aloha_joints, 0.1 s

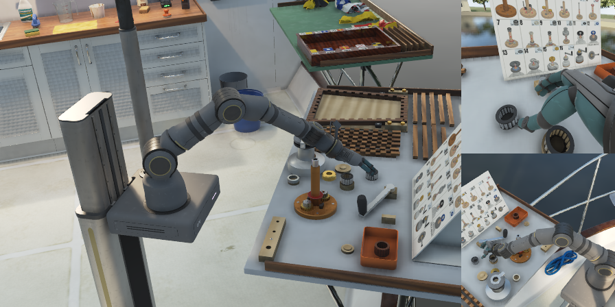R joints -23 50 11 77 91 -28 -24, 649 286 68, 42 51 -75, 77 -64 0, 56, tips 13 5 105, 17 73 105, 3 73 105. Torso joints 576. Base. Camera 727 -1302 1003, -28 83 -48, 96 28 -8
[-0.399, 0.878, 0.200, 1.345, 1.584, -0.486, -0.427, 0.69, 0.013, 0.005, 0.105, 0.017, 0.073, 0.105, 0.003, 0.073, 0.105, 0.576, 0.000, 0.000, 0.000]

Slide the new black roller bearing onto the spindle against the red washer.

[-0.419, 0.883, 0.197, 1.347, 1.551, -0.470, -0.400, 0.70, 0.013, 0.004, 0.105, 0.017, 0.074, 0.105, 0.003, 0.074, 0.105, 0.576, 0.000, 0.000, 0.000]
